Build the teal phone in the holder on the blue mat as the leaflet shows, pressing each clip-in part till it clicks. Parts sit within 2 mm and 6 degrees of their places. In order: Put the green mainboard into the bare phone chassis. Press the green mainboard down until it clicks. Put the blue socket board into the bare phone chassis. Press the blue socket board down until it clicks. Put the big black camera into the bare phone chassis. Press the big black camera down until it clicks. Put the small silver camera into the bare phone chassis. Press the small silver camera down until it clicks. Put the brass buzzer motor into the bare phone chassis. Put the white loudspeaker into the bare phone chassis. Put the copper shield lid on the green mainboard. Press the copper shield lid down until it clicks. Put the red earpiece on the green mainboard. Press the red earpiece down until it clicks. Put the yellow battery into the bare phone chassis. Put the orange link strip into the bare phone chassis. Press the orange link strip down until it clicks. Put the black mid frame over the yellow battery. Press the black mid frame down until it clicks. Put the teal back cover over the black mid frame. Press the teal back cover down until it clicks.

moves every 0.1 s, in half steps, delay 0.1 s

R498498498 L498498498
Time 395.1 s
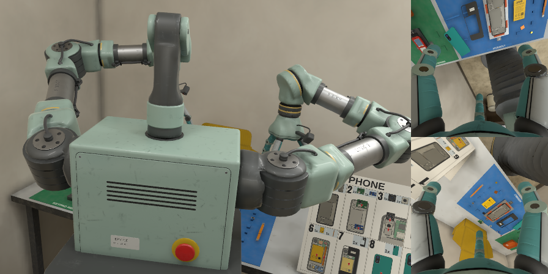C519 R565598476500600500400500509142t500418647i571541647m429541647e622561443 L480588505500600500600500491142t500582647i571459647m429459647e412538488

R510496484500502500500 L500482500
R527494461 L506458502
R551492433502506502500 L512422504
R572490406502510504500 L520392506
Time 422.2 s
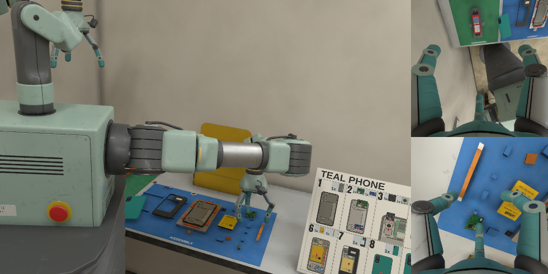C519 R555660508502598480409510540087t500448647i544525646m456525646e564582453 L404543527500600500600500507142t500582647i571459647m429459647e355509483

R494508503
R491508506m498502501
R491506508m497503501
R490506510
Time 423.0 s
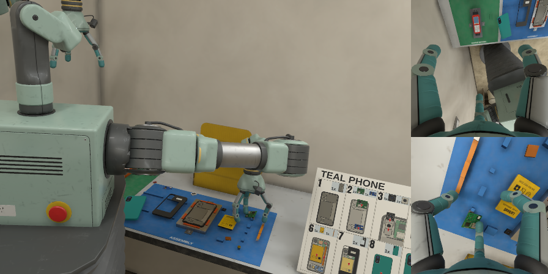C519 R553661510502598480409510540084t500448647i544525646m460524646e563583456 L404543527500600500600500507142t500582647i571459647m429459647e355510483

R498500516m493504500
R503500517m492504500
R504500518m492504500
R507500518
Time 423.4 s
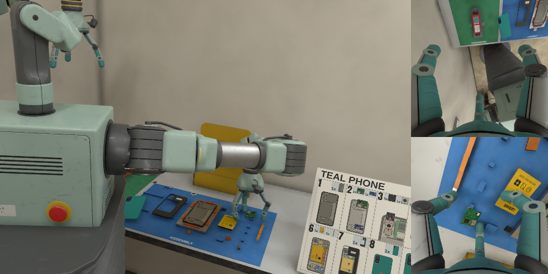C519 R553661513502598480409510540087t500448647i544525646m457526647e562584458 L404543527500600500600500507142t500582647i571459647m429459647e355510483

R507500518
R507502518m493503500
R506502520m493502500
R506502520
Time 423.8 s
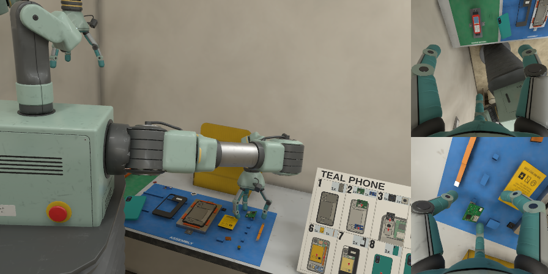C519 R554661516502598480409510540087t500448647i544525646m456527647e561584460 L404543527500600500600500507142t500582647i571459647m429459647e355510483

R507500518m492502500
R507500518
R507500518
hold
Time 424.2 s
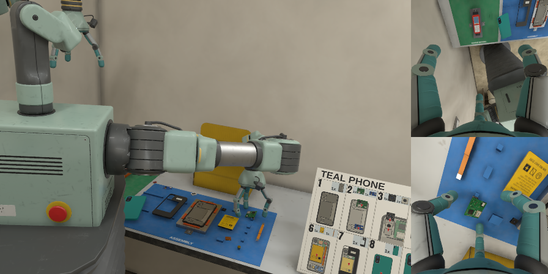C519 R555661520502598480409510540088t500448647i544525646m454527646e560585463 L404543527500600500600500507142t500582647i571459647m429459647e355510483

hold
R501496501
R500490500
R499480499m495501501
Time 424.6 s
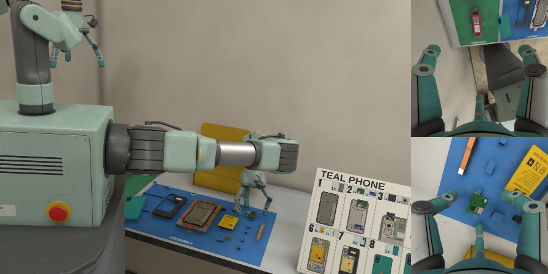C519 R556661521502598480409510540090t500448647i544525646m452528646e559585464 L404543527500600500600500507142t500582647i571459647m429459647e355510483

R499472499
R497468497m503499500
R497470497m506498500
R497478497
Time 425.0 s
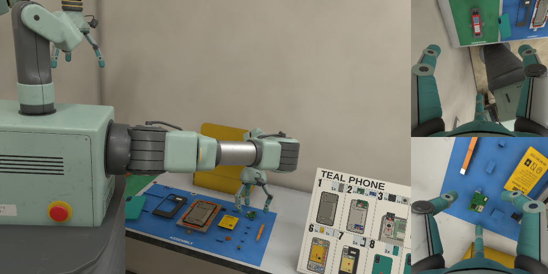C519 R556658521502598479409510540091t500448647i544525646m450528647e560584464 L404543527500600500600500507142t500582647i571459647m429459647e355509483

hold
hold
hold
hold
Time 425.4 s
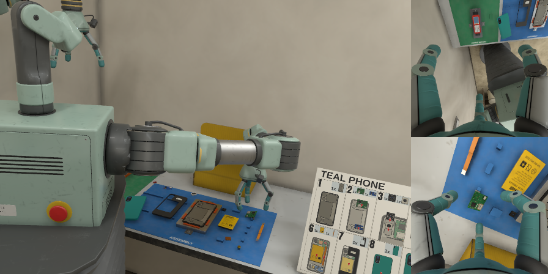C519 R556656521502598479409510539088t500448647i544525646m454526647e560583464 L404543527500600500600500507142t500582647i571459647m429459647e355509483

hold
R497496480
R497496463
R498498443500502500500
R495500435
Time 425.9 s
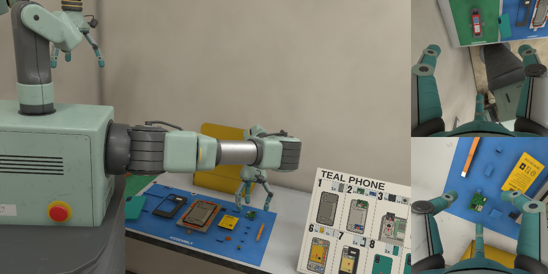C519 R556656518502598479409511540088t500448647i544525646m454526647e562582460 L404543527500600500600500507142t500582647i571459647m429459647e355509483

R495500438
R496500448
R497500466
hold
